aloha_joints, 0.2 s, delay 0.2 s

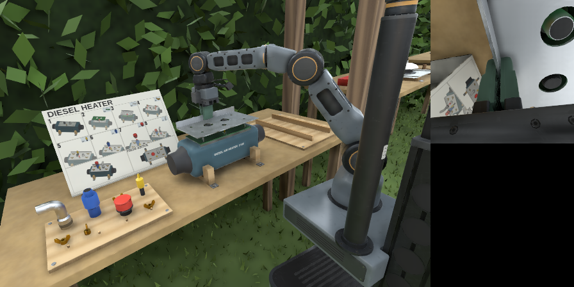R joints -40 28 64 0 89 121, 452 333 172, -1 0 -100, -99 -16 1, 3. Torso joints 281. Base. Camera -341 670 429, 84 -38 -40, -44 -89 -8
[-0.702, 0.489, 1.114, 0.008, 1.549, 2.110, 0.03, 0.281, 0.000, 0.000, 0.000]

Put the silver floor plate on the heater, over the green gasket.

[-0.701, 0.481, 1.155, 0.012, 1.515, 2.111, 0.00, 0.281, 0.000, 0.000, 0.000]
